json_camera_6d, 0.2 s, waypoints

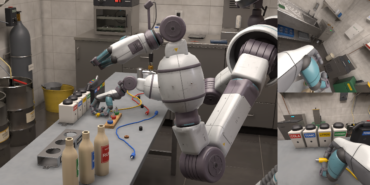R -220 129 2322, -28 93 -24, -88 -15 44, 6, tips 24 40 133, 26 78 136, 8 54 93. L -125 -111 1366, -72 20 67, 52 -49 70, 20, tips 24 -30 133, 25 -87 135, 9 -54 93. Base. Camera 1586, 1 -96 -28
{"right": {"position": [-0.220, 0.129, 2.322], "rotation": [-0.376, -0.336, -0.863, -0.883, -0.151, 0.444], "gripper": 0.006, "thumb": [0.024, 0.040, 0.133], "index": [0.026, 0.078, 0.136], "middle": [0.008, 0.054, 0.093]}, "left": {"position": [-0.125, -0.111, 1.366], "rotation": [-0.468, -0.850, -0.243, 0.517, -0.486, 0.705], "gripper": 0.020, "thumb": [0.024, -0.030, 0.133], "index": [0.025, -0.087, 0.135], "middle": [0.009, -0.054, 0.093]}, "base": [0.000, 0.000, 0.000]}

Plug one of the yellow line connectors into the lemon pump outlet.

{"right": {"position": [-0.221, 0.113, 2.317], "rotation": [-0.375, -0.337, -0.864, -0.883, -0.153, 0.443], "gripper": 0.003, "thumb": [0.024, 0.042, 0.133], "index": [0.025, 0.079, 0.135], "middle": [0.008, 0.054, 0.093]}, "left": {"position": [-0.125, -0.111, 1.366], "rotation": [-0.468, -0.850, -0.243, 0.517, -0.486, 0.705], "gripper": 0.020, "thumb": [0.024, -0.030, 0.133], "index": [0.025, -0.087, 0.135], "middle": [0.008, -0.054, 0.094]}, "base": [0.000, 0.000, 0.000]}
